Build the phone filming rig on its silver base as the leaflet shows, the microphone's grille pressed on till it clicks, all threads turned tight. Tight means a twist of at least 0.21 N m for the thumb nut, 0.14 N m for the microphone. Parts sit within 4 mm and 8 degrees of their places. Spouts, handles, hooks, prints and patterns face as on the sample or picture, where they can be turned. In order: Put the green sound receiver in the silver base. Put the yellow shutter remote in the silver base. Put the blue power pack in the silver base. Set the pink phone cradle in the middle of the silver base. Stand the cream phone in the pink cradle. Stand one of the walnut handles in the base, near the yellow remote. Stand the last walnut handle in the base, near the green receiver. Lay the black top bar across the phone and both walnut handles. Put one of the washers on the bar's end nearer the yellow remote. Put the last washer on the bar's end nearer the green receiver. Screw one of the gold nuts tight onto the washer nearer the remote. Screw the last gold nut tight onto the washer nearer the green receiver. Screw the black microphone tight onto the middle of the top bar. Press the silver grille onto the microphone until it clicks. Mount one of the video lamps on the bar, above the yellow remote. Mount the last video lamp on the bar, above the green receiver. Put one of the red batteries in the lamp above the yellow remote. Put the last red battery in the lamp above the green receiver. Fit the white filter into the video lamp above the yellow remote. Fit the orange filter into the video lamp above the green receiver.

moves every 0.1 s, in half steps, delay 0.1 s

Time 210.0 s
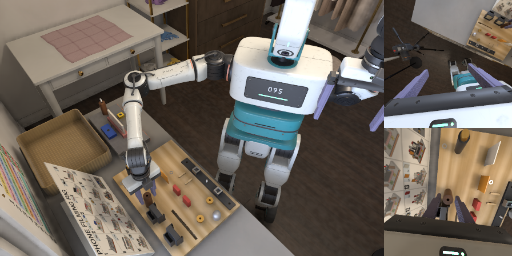C548 R454742375500600500577500564045e446661449 L600633372500600500405500531128e664593399

R500446500
R501450499
R500472500
R499502499
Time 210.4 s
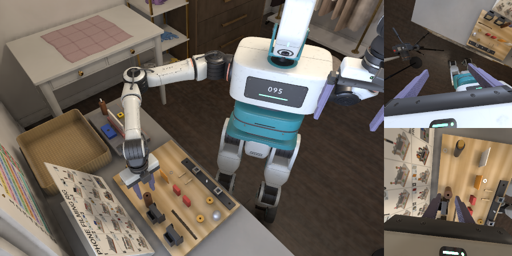C548 R454732375500600500577500564045e446658450 L600633372500600500405500531128e664593399

R500516500
R500512500
Re500494497
hold
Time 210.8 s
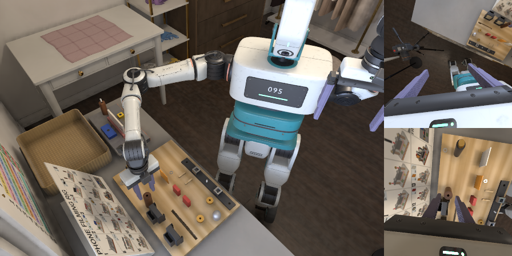C548 R454734375500600500577500564045e446658449 L600633372500600500405500531128e664593399

hold
hold
R500512500
R501526501
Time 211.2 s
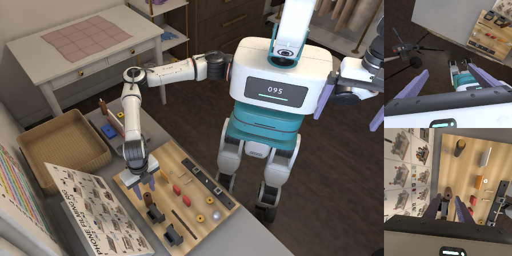C548 R454735375500600500577500564045e446658449 L600633372500600500405500531128e664593399

R501530501
R500528500
R500528500
R499528501
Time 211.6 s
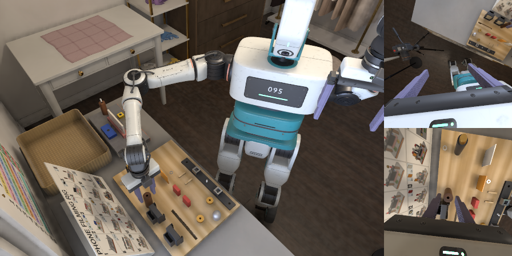C548 R454741375500600500577500564045e446660448 L600633372500600500405500531128e664593399

R500524500
R500522500
R500512500
hold
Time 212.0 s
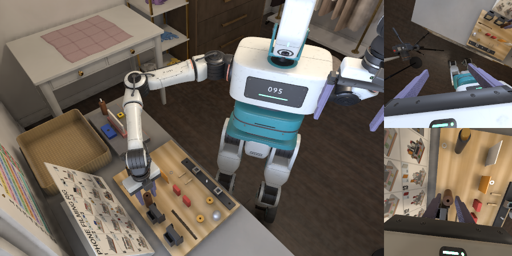C548 R454746375500600500577500564045e447662448 L600633372500600500405500531128e664593399

R500500500
hold
R500500500500500500482
hold
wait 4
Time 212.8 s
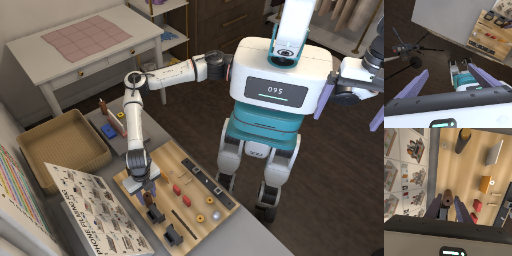C548 R454746375500600500577500564029e447662448 L600633372500600500405500531128e664593399

hold
hold
R500488500
R500472500
R499452504
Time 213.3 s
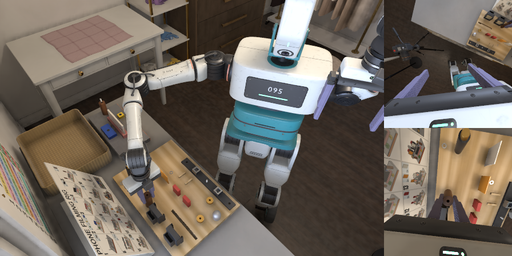C548 R454743375500600500577500564029e446661449 L600633372500600500405500531128e664593399

R494436514
R488430534
R480432553
R472446575
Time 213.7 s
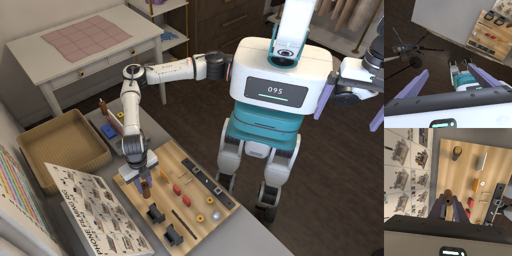C548 R452729382500600499577500564029e444657457 L600633372500600500405500531128e664593399

R469460586
R468470590
R466474589
R466474589
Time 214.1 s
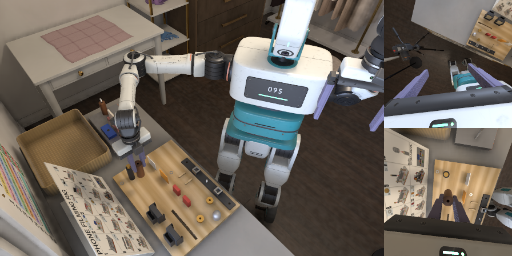C548 R444721401500600499577501564029e443656477 L600633372500600500405500531128e664593399

R466474592
R466474592
R468474590
R468474590
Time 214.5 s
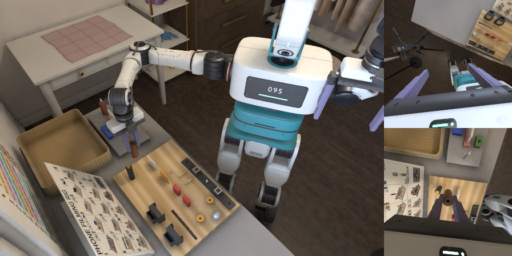C548 R437715421500600499577501564029e447656496 L600633372500600500405500531128e664593399

R468474590e527514568 Le499500501
R465474590e530520563
R466476589
R468482587
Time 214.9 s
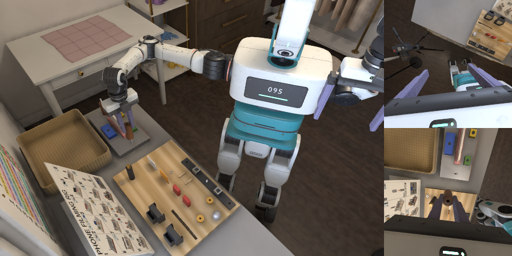C548 R429709441500600499576500564029e454659511 L600633372500600500405500531128e664593399

R471490582e533496551
R478512561
R485532537
R493538515
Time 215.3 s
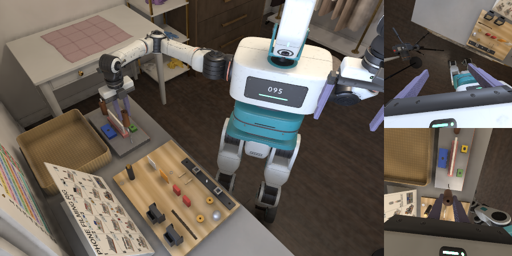C548 R424712455500600499576500564029e460659519 L600633372500600500405500531128e664593399

R497532506
R499518501
hold
hold
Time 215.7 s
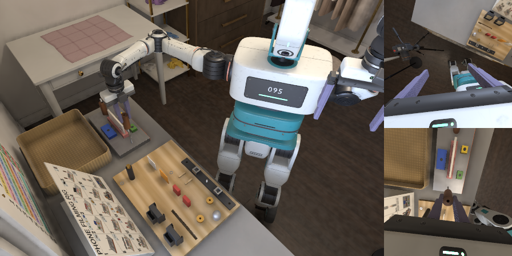C548 R424716455500600500577500564029e461659520 L600633372500600500405500531128e664593399

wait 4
R501502499
R503506500
R501510501
R501510501
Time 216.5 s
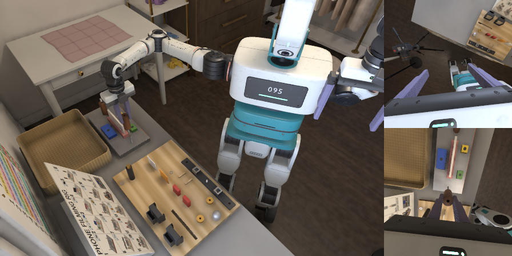C548 R424717455500600500577500564029e461659520 L600633372500600500405500531128e664593399

R500510500
R500512500
R500512500
R500510500
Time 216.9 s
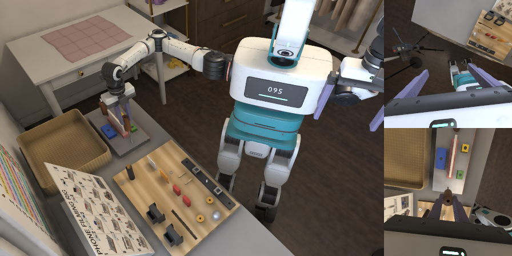C548 R424720455500600500577500564029e461659521 L600633372500600500405500531128e664593399

R500510500
R500510500
R500510500
R500512500
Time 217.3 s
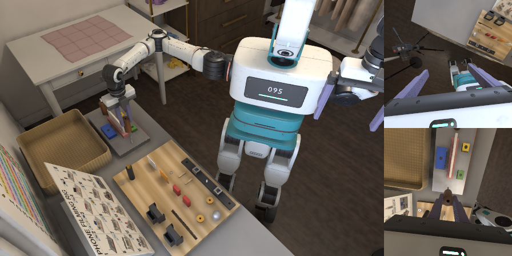C548 R424722455500600500577500564029e461658521 L600633372500600500405500531128e664593399

R500512500
R500510500
R500508500
hold
